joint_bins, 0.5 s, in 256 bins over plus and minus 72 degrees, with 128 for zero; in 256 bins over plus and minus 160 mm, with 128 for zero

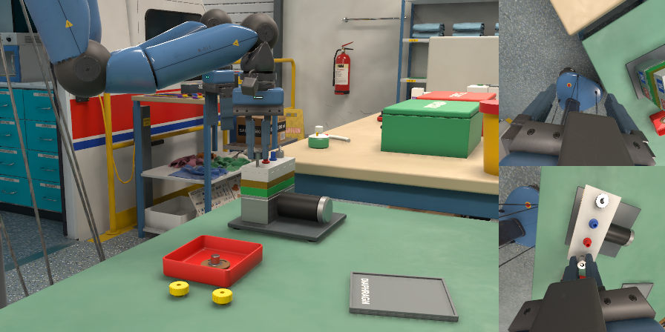R joints -17 11 96 0 -107 -69, 482 -95 154, 0 0 -100, 100 -8 0, 17. L joints -8 -1 116 0 -113 26, 413 170 179, 3 0 -100, 31 -95 1, 94. Torso joints 801. Base. Camera 387 -1166 347, 7 98 -20, 100 -7 0

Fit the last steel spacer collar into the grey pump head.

128 128 126 128 130 128 23 128 128 128 128 128 128 255 128 128 128 128
